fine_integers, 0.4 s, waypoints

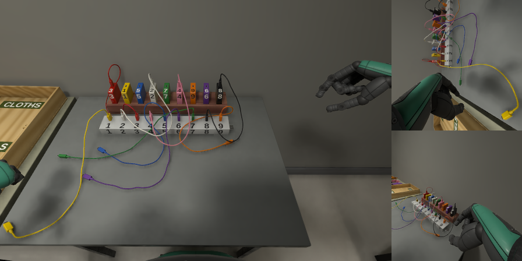R 422 -300 295, 2 57 -82, 90 34 26, 13, tips 15 27 125, 15 67 126, 6 44 74, -10 40 66, -22 39 59. L 283 465 139, 23 52 -83, -79 60 16, 9, tips 15 -30 125, 15 -64 126, 6 -43 74, -10 -40 66, -22 -39 59. Base. Head 0 48. Camera 99 0 580, 63 0 -77, 0 -100 0
42245,-30025,29454,-14733,-23072,-7473,1272,1492,2747,12471,1536,6676,12561,636,4361,7417,-961,4000,6560,-2154,3925,5907,28333,46469,13931,-11149,23917,5386,861,1494,-2985,12459,1509,-6360,12552,627,-4331,7389,-972,-4045,6587,-2162,-3928,5932,0,0,0,-8,8359

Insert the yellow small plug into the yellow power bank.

42293,-30043,29429,-14738,-23070,-7468,1199,1480,2757,12470,1520,6647,12557,631,4377,7426,-966,3994,6473,-2122,3926,5849,21104,50716,4561,-9306,21721,8220,861,1471,-3051,12386,1523,-6372,12495,643,-4323,7425,-975,-4063,6577,-2143,-3930,5938,1,0,-3,-33,8334
